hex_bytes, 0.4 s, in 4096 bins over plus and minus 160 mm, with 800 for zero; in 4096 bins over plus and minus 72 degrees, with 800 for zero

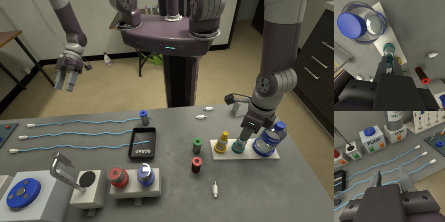R -468 396 507, -23 54 -81, -96 0 27, 47. L 244 475 294, 0 100 -2, -63 -2 -78, 17. Base. Camera 596, -5 75 66, 100 7 0

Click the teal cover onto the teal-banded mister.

8008008008008008007FA8057DD800800800800FFF800800800
